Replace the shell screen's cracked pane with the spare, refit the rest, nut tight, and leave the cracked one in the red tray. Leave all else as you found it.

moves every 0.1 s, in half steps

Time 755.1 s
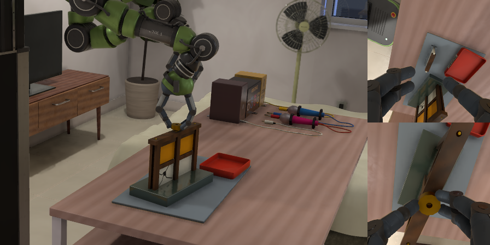C516 R503624667503600501600497501022t500480645i512517646m488519646e438541682 L507610746498598479599500489039t500529646i512473647m488473647e416586791

R497496499497358499500
R497496499497360499500
R498496501497360499500
R500496500497360499500
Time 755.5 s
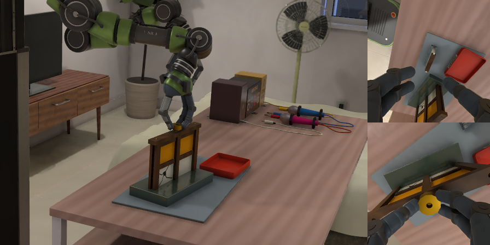C516 R503624667501600503570497571022t500480645i512517646m488519646e430553688 L507610746498598479599500489039t500529646i512473647m488473647e416586791

R500496500496358497500
R498496501498358496500
R498496501498358496500
R499496503498360496500
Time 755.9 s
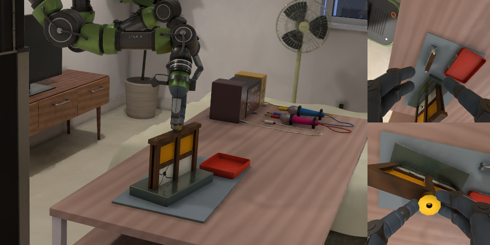C516 R503624667499600504509496600022t500480645i512517646m488519646e417565691 L507610746498598479599500489039t500529646i512473647m488473647e416586791

R499496503498360496500
R499496503498360496500
R499496503500368496500
R499496503500382496500
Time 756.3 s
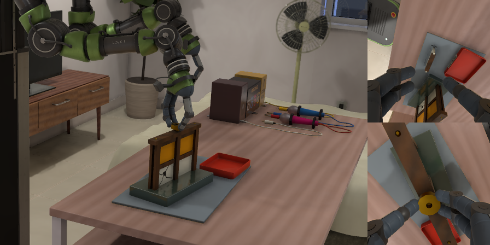C516 R503624667496600502430496571022t500479645i512517646m488519646e407572690 L507610746498598479599500489039t500529646i512473647m488473647e416586791

R499496503500410496500t500508498i500495499m500495499
R499496503500440496500t500500501i500499500m500500501
R499496503501466497500t500498500i500501500m500501500
Rt500497500i500503500m500503500
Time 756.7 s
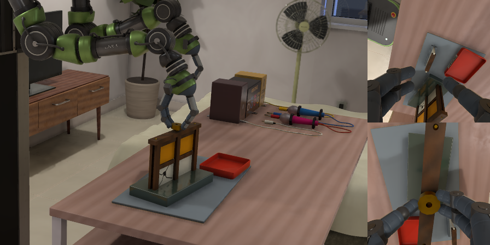C516 R503623667497600500407497537025t500478646i512518646m488520646e403574688 L507610746498598479599500489039t500529646i512473647m488473647e416586791

Rt500497499i500504499m500504499
Rt500496500i500507500m500505500
Rt500496500i500506500m500505500
R497498499i500505501
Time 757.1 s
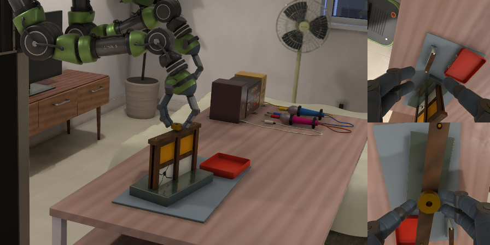C516 R504623667497600501406497534034t500473645i512524646m488525646e404574688 L507610746498598479599500489039t500529646i512473647m488473647e416586791

hold
hold
Ri500501500
R496498497
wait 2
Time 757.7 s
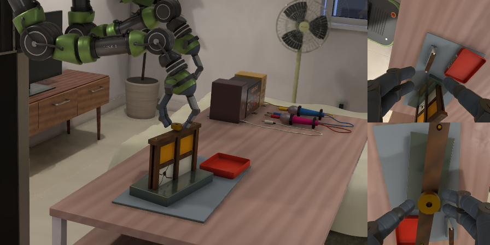C516 R503623667497600501406497534038t500472645i512527646m488527646e403574688 L507610746498598479599500489039t500529646i512473647m488473647e416586791

hold
R497498499500526500500
R497496499500556500500
R496496502500592500500
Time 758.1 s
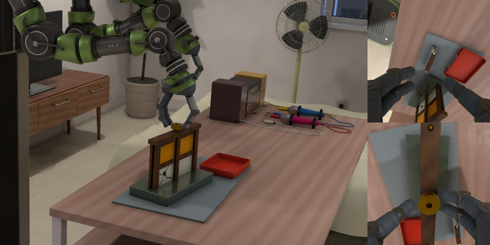C516 R503623667497600502413497550038t500472645i512527646m488527646e404574688 L507610746498598479599500489039t500529646i512473647m488473647e416586791

R496496502499616498500
R498496501497632499500
R500496500497638499500
R499498498497640499500
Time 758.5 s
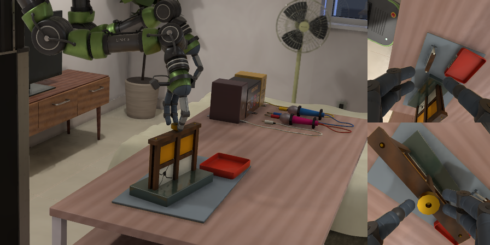C516 R503623667499600503467497594038t500472645i512527646m488527646e410570691 L507610746498598479599500489039t500529646i512473647m488473647e416586791

R499498498497638499500
R497498499498638501500
R497496499500638500500
R497496499500640500500
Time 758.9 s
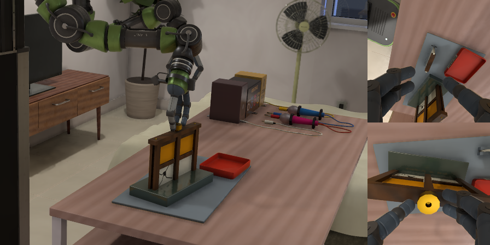C516 R503623667501600503543497590038t500472645i512527646m488527646e423561690 L507610746498598479599500489039t500529646i512473647m488473647e416586791

R495496498498640501500
R497496499498638501500
R497498499499638503500
R496496497501638502500
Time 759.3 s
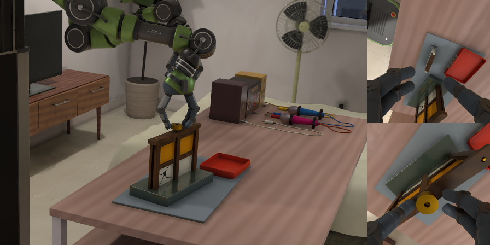C516 R504624667502600501594497535038t500472645i512527646m488527646e434547686 L507610746498598479599500489039t500529646i512473647m488473647e416586791

R493496499501640502500
R491496500500640500500
R493496499500640500500
R493496499500638500500
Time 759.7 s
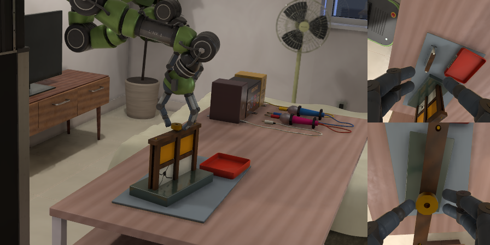C516 R504623667502600498591497458038t500472645i512527646m488527646e438539679 L507610746498598479599500489039t500529646i512473647m488473647e416586791

R491496500502638499500
R492496502502638499500
R492496502502640499500
R495496503503640501500
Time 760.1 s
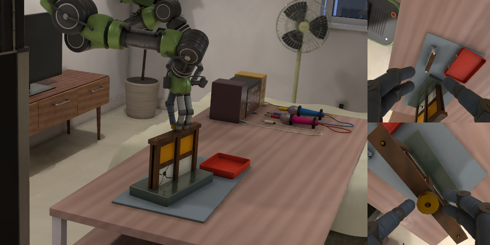C516 R504623667502600497545496411038t500472645i512527646m488527646e428552676 L507610746498598479599500489039t500529646i512473647m488473647e416586791

R495498503503640501500
R496500502502638499500
R496500502502636499500
R496500502502622499500
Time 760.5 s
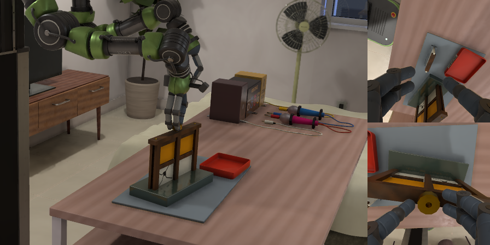C516 R504623667499600497460497408038t500472645i512527646m488527646e416565678 L507610746498598479599500489039t500529646i512473647m488473647e416586791

R496500502502604499500t500503500i500496500m500497500
R496500502502572499500t500507500i500493500m500494500
R498500501501546497500t500504499i500497499m500498500
R498498501499522498500t500502500i500498500m500499500
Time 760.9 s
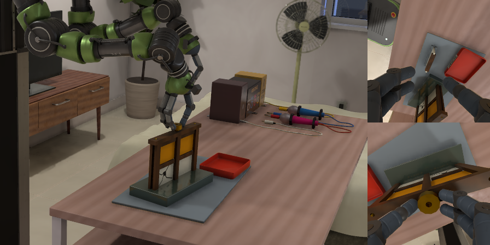C516 R503623667498600499428498430029t500476645i512523646m488523646e409570681 L507610746498598479599500489039t500529646i512473647m488473647e416586791

Rt500499500i500496500m500496500
Rm500496501
Ri500496500
R498500501500500500500t500501500i500499500m500500499
Rt500507498i500495498m500496498
R498498501t500511497i500492497m500493497
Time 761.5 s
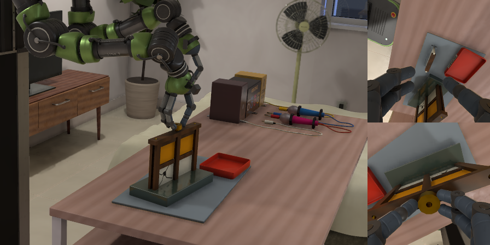C516 R504623667498600498425498433026t500477645i512520646m488520646e408571681 L507610746498598479599500489039t500529646i512473647m488473647e416586791

R498498501500486500500t500506498i500495498m500496499
R496498500500460500500t500506498i500494498m500496499
R496498500500426500500t500507498i500493498m500495499
R496498502500396500500t500508498i500492498
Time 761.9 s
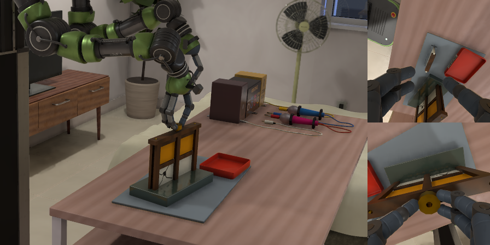C516 R503623667499600498433498425024t500478644i512519646m488519646e410569680 L507610746498598479599500489039t500529646i512473647m488473647e416586791

R496498502500376500500t500509498m500494499
R496498502500366500500i500491498
R496498502503362501500
R496498502503360501500t500511497i500490497m500493498
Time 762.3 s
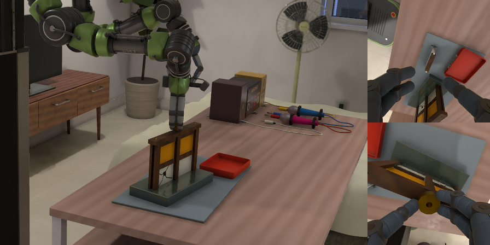C516 R503623667501600497505497400023t500479645i512519646m488518646e421560677 L507610746498598479599500489039t500529646i512473647m488473647e416586791

R496498502501360502500t500513496i500489496m500491497
R498498501501362502500t500514495i500488496m500490497
R497498499501362502500
R496498500500362500500
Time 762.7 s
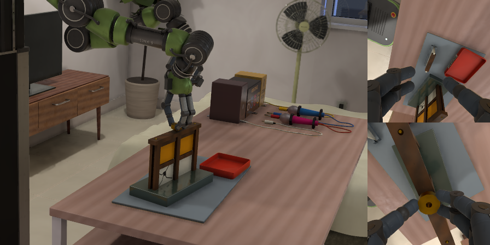C516 R503623667502600499573498432022t500479645i512518646m488517646e434545677 L507610746498598479599500489039t500529646i512473647m488473647e416586791

R496498500500360500500m500491497
R497498499500360500500
R498498501498360501500
R496498500497360499500
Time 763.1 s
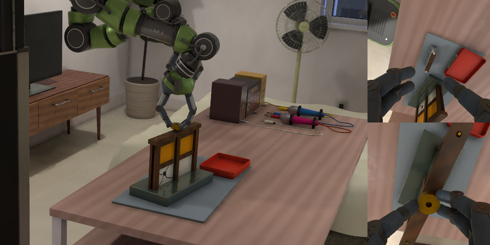C516 R503623667502600501600498502022t500479645i512518646m488517646e439539682 L507610746498598479599500489039t500529646i512473647m488473647e416586791

R496498500497360499500
R496498500497360499500
R497498499497360499500
R498498501499360498500
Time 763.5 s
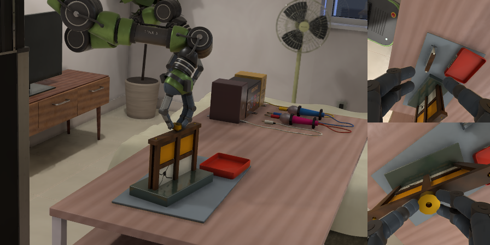C516 R503623667501600503570497572022t500479645i512518646m488517646e430553688 L507610746498598479599500489039t500529646i512473647m488473647e416586791

R498498501499358498500
R498498501498358496500
R498498501498358496500
R498498501498360496500
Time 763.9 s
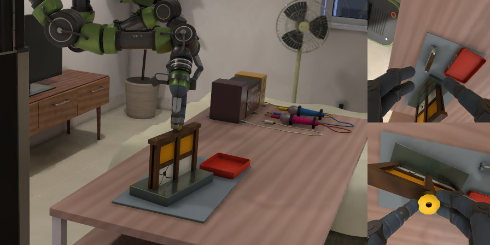C516 R503623667499600504499496600022t500479645i512518646m488517646e417565691 L507610746498598479599500489039t500529646i512473647m488473647e416586791

R498498501498360496500
R498498501498360496500
R498498501500368496500
R498496501500384496500
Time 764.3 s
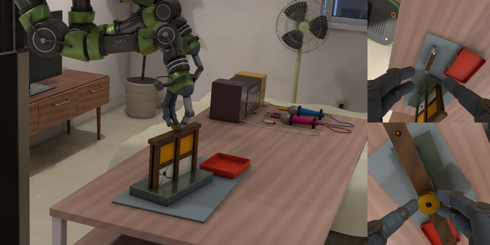C516 R503623667496600502430496571022t500478645i512518646m488517646e407572690 L507610746498598479599500489039t500529646i512473647m488473647e416586791

R498496501500410496500t500507498i500494499m500496499
R498496501500440496500t500501500i500500501m500500501
R498498501500466496500t500499500i500501500m500502500
Rt500497500i500502500m500503500
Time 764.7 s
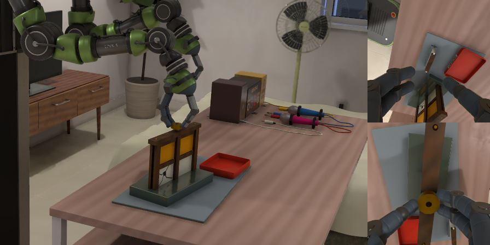C516 R503623667497600500407497537025t500477645i512520647m488518647e403574688 L507610746498598479599500489039t500529646i512473647m488473647e416586791

R500498500501494497500t500496500i500504499m500504499
R500498500t500495500i500507500m500507500
Rm500507500
Rt500498500
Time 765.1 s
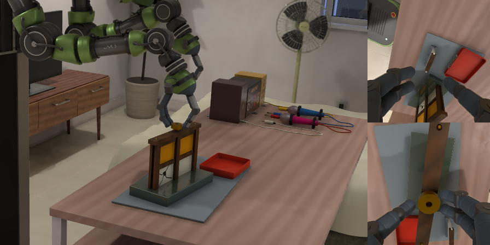C516 R504623667498600500406498534036t500472645i512525647m488524646e403574688 L507610746498598479599500489039t500529646i512473647m488473647e416586791

hold
hold
Ri500501500
R498498501
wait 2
R498498501500526500500
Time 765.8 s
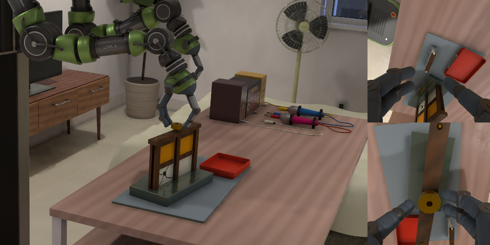C516 R504623667498600500406498534038t500472645i512527647m488527646e403574688 L507610746498598479599500489039t500529646i512473647m488473647e416586791

R498496501500556500500
R497496499500592500500
R497496499500616500500
R497498499500632500500
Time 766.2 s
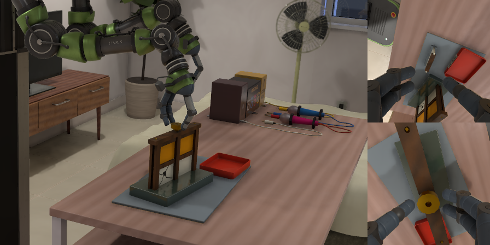C516 R503623667498600502434497575039t500472645i512527647m488527646e406573690 L507610746498598479599500489039t500529646i512473647m488473647e416586791

R500496500500638500500
R499498498498640501500
R497498499497638499500
R497498499497638499500
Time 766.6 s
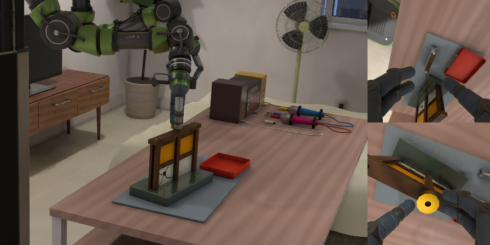C516 R504623667500600503505497600039t500472645i512527647m488527646e417566691 L507610746498598479599500489039t500529646i512473647m488473647e416586791

R497496499498638501500
R496496497498640501500
R495496498501640502500
R495498498500638500500
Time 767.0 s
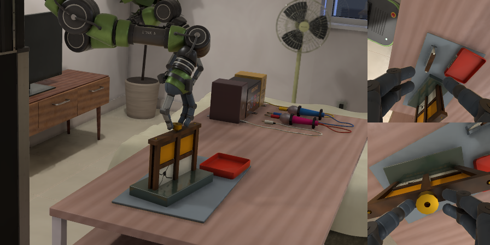C516 R504623668502600502574497567039t500472645i512527647m488527646e429554689 L507610746498598479599500489039t500529646i512473647m488473647e416586791

R497498499500638500500
R495496498499638503500
R493496499501640502500
R493494499501640502500
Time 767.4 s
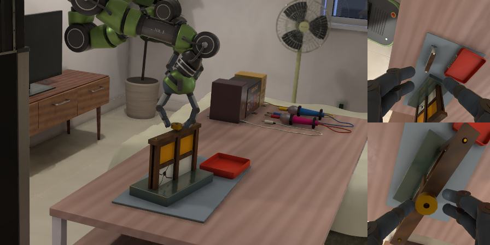C516 R504623668503600500600497496039t500472645i512527647m488527646e439540682 L507610746498598479599500489039t500529646i512473647m488473647e416586791

R493498499500640500500
R493496499500638500500
R492498502500638500500
R492496502503638501500
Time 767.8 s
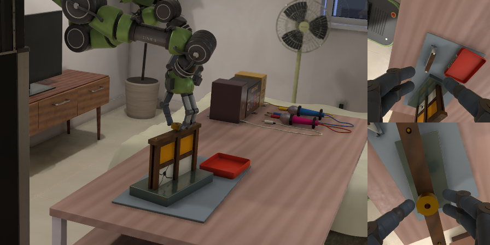C516 R504623667502600497569497427039t500472645i512527647m488527646e434545677 L507610746498598479599500489039t500529646i512473647m488473647e416586791

R495496503503638501500
R494498501502638499500
R496498502502638499500
R495500503502640499500
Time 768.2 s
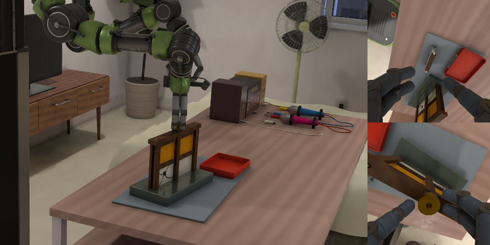C516 R504623667500600497498497400039t500472645i512527647m488527646e422559677 L507610746498598479599500489039t500529646i512473647m488473647e416586791

R496498502502636499500
R496500502502624499500
R498500501502604499500t500503501i500496500m500497501
R496500502502574499500t500510501i500495500m500491501
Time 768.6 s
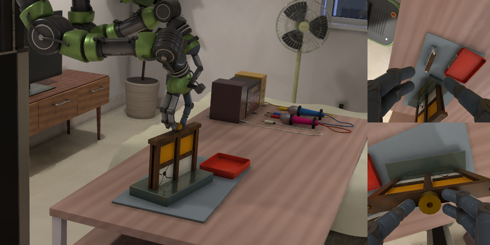C516 R504623667498600498436497423036t500473645i512526647m488526647e411568680 L507610746498598479599500489039t500529646i512473647m488473647e416586791

R498500501501546497500i500495500m500496500
R498498501499522498500t500506500i500495500m500494500
Rt500501500i500495500m500499500
Rt500504498i500498499m500496499
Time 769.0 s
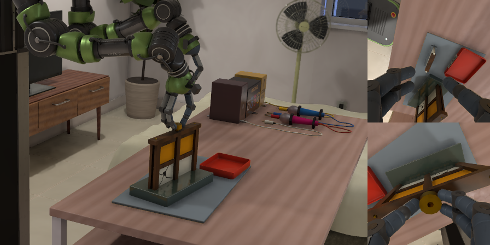C516 R504623668499600499426498433025t500479646i512521647m488522647e408570681 L507610746498598479599500489039t500529646i512473647m488473647e416586791

Rt500511496i500494498m500491497
Rt500515494i500492497m500488496
Rt500512496i500493498m500490497
R496498500500486500500m500490497
R496498500500460500500i500493498
R496498500500426500500
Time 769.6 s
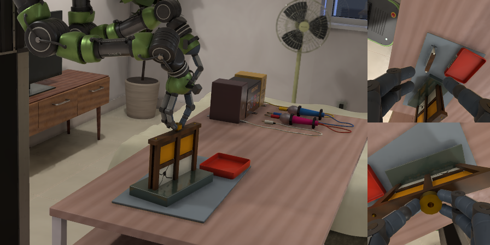C516 R504623668499600498430498428022t500481645i512520646m488521647e409570681 L507610746498598479599500489039t500529646i512473647m488473647e416586791

R496498500500396500500t500512496i500492498m500489497
R495498498500378500500t500511496i500493498m500490497
R495498498500368500500t500513495i500492497m500489496
R495498498503366501500t500514495i500491497m500488496
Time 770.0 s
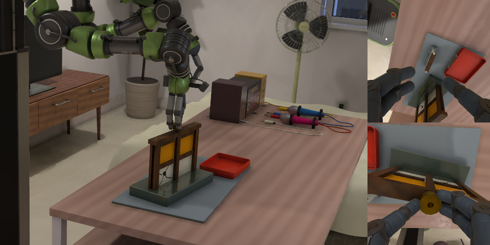C516 R504623668500600497485497401022t500481645i512520646m488521647e418563678 L507610746498598479599500489039t500529646i512473647m488473647e416586791

R495498498501364502500t500516494i500490497m500487496
R496496497501364502500
R499498498501364502500i500491497
R499498498501364502500
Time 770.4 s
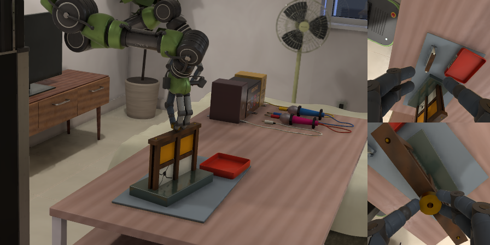C516 R503623668502600498556497418022t500481645i512519646m488520646e430550677 L507610746498598479599500489039t500529646i512473647m488473647e416586791

R497496499501364502500
R497496499500362500500
R499496498500362500500
R499498498500362500500
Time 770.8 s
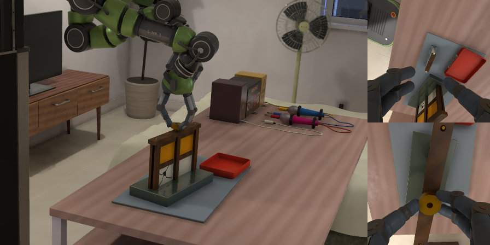C516 R503623667502600500598498479022t500481645i512518646m488520646e439539680 L507610746498598479599500489039t500529646i512473647m488473647e416586791

R499496498497362499500
R497496499497364499500
R498496501497364499500
R500498500497364499500
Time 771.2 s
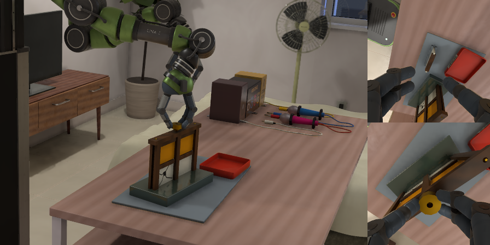C516 R503623667502600502585497552022t500480645i512518646m488520646e433549686 L507610746498598479599500489039t500529646i512473647m488473647e416586791

R501498502497362499500
R501496502499362498500
R499496503499362498500
R499498503499362498500
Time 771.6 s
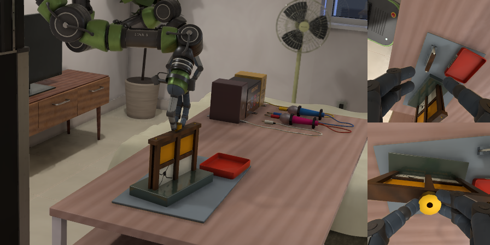C516 R503623667500600503526497596022t500480645i512518646m488520646e422562690 L507610746498598479599500489039t500529646i512473647m488473647e416586791

R499498503498362496500
R499498503498362496500
R499496503498362496500
R499496503498372496500
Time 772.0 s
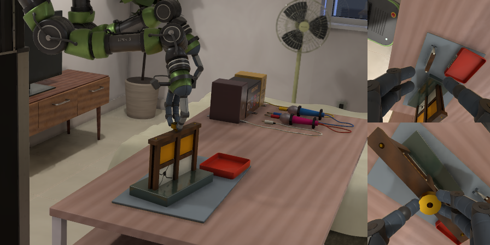C516 R503623667498600503452497588022t500481645i512518646m488520646e410571691 L507610746498598479599500489039t500529646i512473647m488473647e416586791

R499494503498386496500
R499494503501412497500
R497494504501440497500
R498494501501466497500
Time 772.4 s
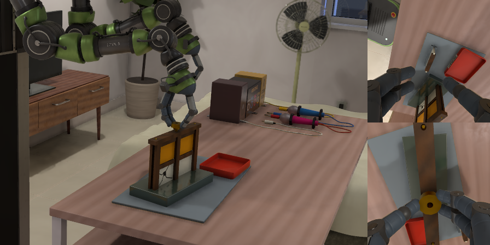C516 R504623667497600501413497550021t500481645i512519646m488520646e405574689 L507610746498598479599500489039t500529646i512473647m488473647e416586791

hold
Rt500515495i500493498m500489496
Rt500513495i500494498m500490496
R496498502t500511496i500495499m500491497
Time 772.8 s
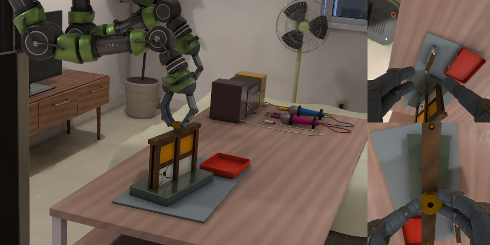C516 R504622667498600501410498544022t500481645i512519646m488520647e404574689 L507610746498598479599500489039t500529646i512473647m488473647e416586791

hold
R496494502
R496480502t500512496i500493498m500489497
R493464499t500513495i500492497m500488496
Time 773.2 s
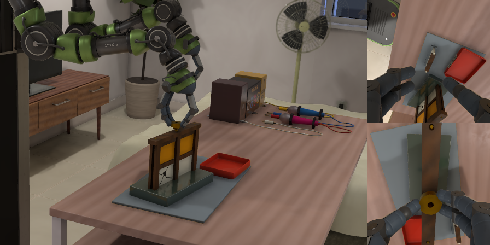C516 R504622667498600501410498544022t500481645i512520646m488521647e404574689 L507610746498598479599500489039t500529646i512473647m488473647e416586791

R474450487500504500500t500515495i500491497m500487496
R451450470500512500500t500513496i500492498m500488496
R422476449500522500500t500510497i500494498m500490497
R399506433500528500500t500512496i500492497m500488496
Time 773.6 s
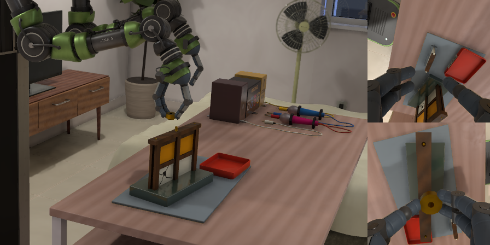C516 R498615664498600501413498549022t500482645i512520646m488521647e400576688 L507610746498598479599500489039t500529646i512473647m488473647e416586791

R384532422500532500500t500513495i500491497m500487496
R379540421500532500500t500514494i500490496m500486495 L496498497
R380546423500532500500i500490497 L497500486502502499500
R383550425500532500500 L497502470502506499500
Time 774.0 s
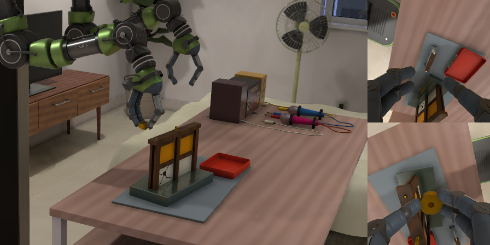C516 R479621651499600501423498563021t500482645i512520646m488521647e385582687 L507610746498598480599500489039t500529646i512473647m488473647e417586791

R390560428499530503500t500514495 L495506437505510497500
R399570433498528501500 L493510405507516496500
R410582440498524501500 L492512374509520495500
R421594448500522500500 L491514356511524494500
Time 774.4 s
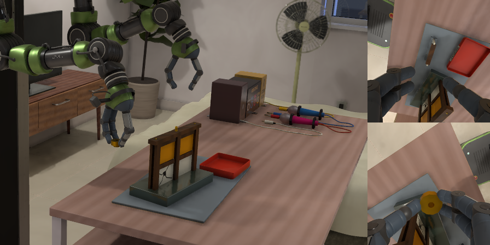C516 R464630641499600502433498574021t500482645i512520646m488521647e374584689 L507611736498598483599499483039t500529646i512473647m488473647e421585788

R434602459500518500500 L490514346511526494500
R446608468500514500500 L490514341511528494500
R461612478498510501500 L489516339509528495500
R471614484498508501500 L489516339510528497500
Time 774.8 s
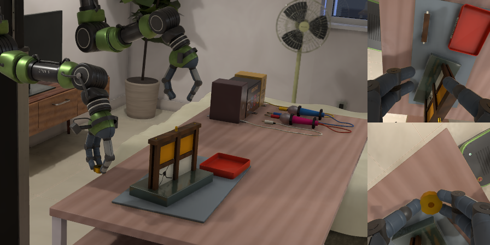C516 R453649634499600502441498581021t500482645i512520646m488521647e369585690 L506614707499600490594498467039t500529646i512473647m488473647e429583776

R482608492 L488516342510526497500
R491598496 L489514344511526496500
R496580500 L490514353510524497500
R496560502t500511496i500492497m500489496 L491512368508522498500
